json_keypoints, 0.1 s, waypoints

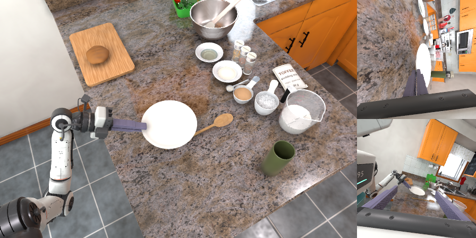R 345 -60 293, 20 98 -7, 97 -19 16, 128. L 417 437 89, 84 -28 -45, 43 -15 89, 4. Camera 346 -15 834, 23 48 -85, 88 -47 -3
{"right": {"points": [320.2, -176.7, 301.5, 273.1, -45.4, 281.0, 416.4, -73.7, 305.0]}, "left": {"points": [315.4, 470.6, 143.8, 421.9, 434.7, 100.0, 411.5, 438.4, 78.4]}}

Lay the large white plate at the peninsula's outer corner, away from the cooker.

{"right": {"points": [319.8, -176.9, 301.4, 272.7, -45.6, 281.1, 416.0, -73.9, 305.0]}, "left": {"points": [323.6, 391.0, 137.2, 420.0, 333.8, 93.2, 412.5, 338.5, 75.3]}}
